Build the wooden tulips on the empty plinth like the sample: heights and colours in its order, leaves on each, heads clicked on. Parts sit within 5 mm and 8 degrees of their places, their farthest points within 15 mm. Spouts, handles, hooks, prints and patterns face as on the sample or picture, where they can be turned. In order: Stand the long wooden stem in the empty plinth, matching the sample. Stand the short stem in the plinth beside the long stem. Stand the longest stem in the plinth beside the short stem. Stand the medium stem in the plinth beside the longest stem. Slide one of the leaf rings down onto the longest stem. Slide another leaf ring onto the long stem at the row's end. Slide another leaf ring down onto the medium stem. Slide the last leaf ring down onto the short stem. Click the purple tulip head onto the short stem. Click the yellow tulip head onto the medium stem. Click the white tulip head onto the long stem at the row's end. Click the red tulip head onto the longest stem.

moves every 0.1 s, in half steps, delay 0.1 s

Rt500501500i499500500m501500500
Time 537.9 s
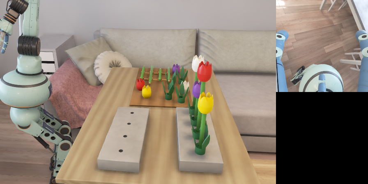C526 R309587572447573456436500577142t500418647i571541647m429541647e334525685

R497494484506498502500t500512500i490494500m510494500
R495486460513494509500
R495476431521486515500t500511499i491495499m509495499
R496466410529478520500t500507499i491495499m509495499
R516462413531468522500t500506500i490495500m510495500
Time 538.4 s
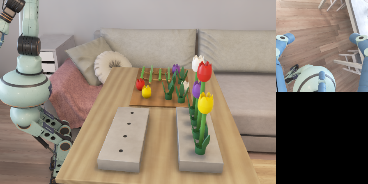C526 R309583562445574461431486571121t500431647i560534647m440534647e337521674

R545458429527458522500t500505500i490494500m510494500
R573464453519454519500t500506500i491495500m509495500
R592476470515452515500t500507500i496497500m504497500
R604486481515450515500t500508500i497498500m503498500
R605490491515452515500t500500501
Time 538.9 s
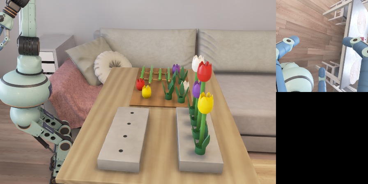C526 R326574547447572455415459534097t500441647i548528647m452528647e338518659

R604492503515454513500t500506501i485491499m515491499
R606494509515452513500t500503500i499499500m501499500
R605494517515452515500t500504499
R605494521513452515500
R600494529513452515500i503502500m497502500
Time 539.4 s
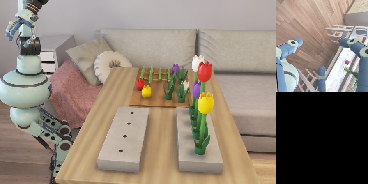C526 R355572549459572444418444489087t500447647i544525647m456525647e336517657

R602496535513452515500
R599496541513452515500
R597496547513450517500
R593496552511452517500
R592496558511450517500
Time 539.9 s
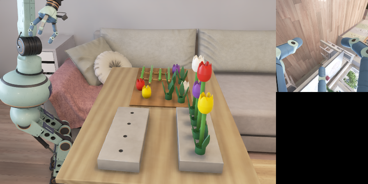C526 R382571559474573437442436450089t500447646i546526647m455526647e334517656

R586498564509452517500
R582498568509452517500
R577498573509450519500
R573498579509450519500
R568496585509450519500
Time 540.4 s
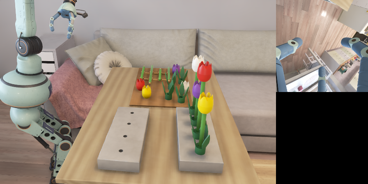C526 R405570577490575434482434427089t500447646i546526647m455526647e332516654

R562498586507450519500
R558498590505450518500
R552498594505450518500
R545498597505450518500
R539498601505448520500
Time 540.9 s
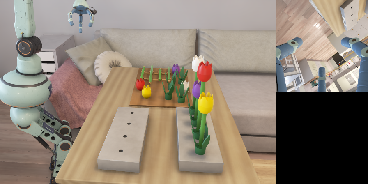C526 R422569604507577437534439429089t500447646i546526647m454526647e331516651

R531498602503448520500
R527500604503448520500
R519500606501448520500
R513498605501448520500
R505498607499446520500
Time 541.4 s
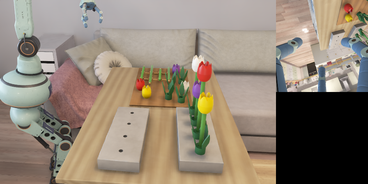C526 R429569630520580443571448452089t500447646i546526647m454526647e332516648

R499498606499446520500
R491498606499446520500
R485498605497444520500
R477498603495444520500
R471500598495446520500
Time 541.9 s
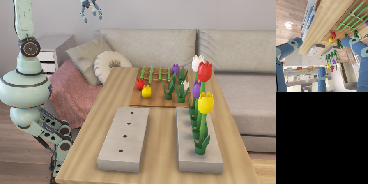C526 R427568662532583454594465502089t500447646i546526647m454526647e333516645

R470500586495452516500
R474500564495462512500
R481500539497476508500
R491500517500490504500
R498500504
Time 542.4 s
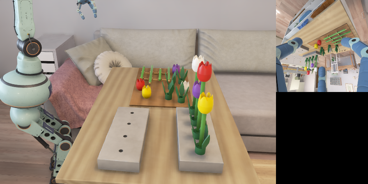C526 R421568677537584461592475531089t500447646i546526647m454526647e333516644

hold
hold
hold
B501497499
B503493497
B504490495
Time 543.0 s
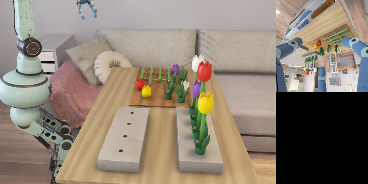C526 R421568676537584461592475531089t500447646i546526647m454526647e334516643

B505488494
B506485493
B507482491
B508479490
B509476488
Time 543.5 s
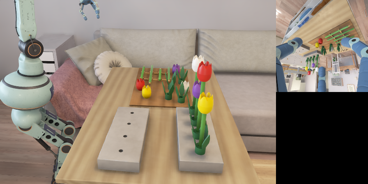C526 R428568667535584460592475528089t500447646i546526647m454526647e338516637

B510474487
B511472486
B511470486
B512468485
B513466484
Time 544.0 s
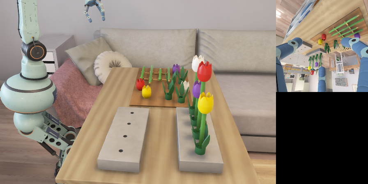C526 R438568649533584458594475524089t500447646i546526647m454526647e347516625

B514464482
B514463482
B514463482
B514462481
B515460480
